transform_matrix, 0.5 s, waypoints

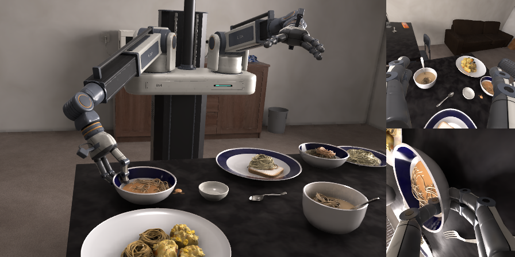R 705 -357 34, 43 47 -77, -52 -58 -63, 0, tips 0 -11 144, 12 3 145, -12 3 145. L 697 129 413, 85 -44 -29, -44 -89 9, 126, tips 0 75 145, 12 -74 147, -12 -74 147. Camera 1662 -424 483, -92 26 -29, 25 97 5
right matrix: 0.743 -0.516 0.427 0.705 -0.670 -0.576 0.469 -0.357 0.004 -0.634 -0.774 0.034; gripper: 0.000; thumb: 0.000 -0.011 0.144; index: 0.012 0.003 0.145; middle: -0.012 0.003 0.145
left matrix: 0.298 -0.436 0.849 0.697 -0.045 -0.895 -0.444 0.129 0.953 0.094 -0.286 0.413; gripper: 0.126; thumb: 0.000 0.075 0.145; index: 0.012 -0.074 0.147; middle: -0.012 -0.074 0.147

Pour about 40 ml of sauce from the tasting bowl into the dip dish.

right matrix: 0.742 -0.490 0.458 0.705 -0.670 -0.548 0.500 -0.357 0.006 -0.678 -0.735 0.050; thumb: 0.000 0.008 0.134; index: 0.012 -0.009 0.138; middle: -0.012 -0.011 0.138
left matrix: 0.297 -0.437 0.849 0.697 -0.044 -0.895 -0.445 0.129 0.954 0.094 -0.285 0.413
